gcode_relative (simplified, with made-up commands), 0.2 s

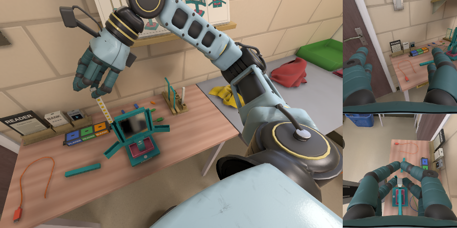R 431 -59 388, 15 72 -68, 98 -20 0, 0, tips 19 -6 131, 19 7 131, -19 11 131, -19 -11 131. L 336 425 294, 84 -54 -7, -54 -83 -16, 112, tips 19 66 131, 19 -66 131, -19 -66 131, -19 66 131. Base. Head -39 50. Camera 112 -48 594, 50 -41 -76, -63 -78 0

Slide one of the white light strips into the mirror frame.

T1 G91 G1 X-1.3 Y-2.2 Z-3.2
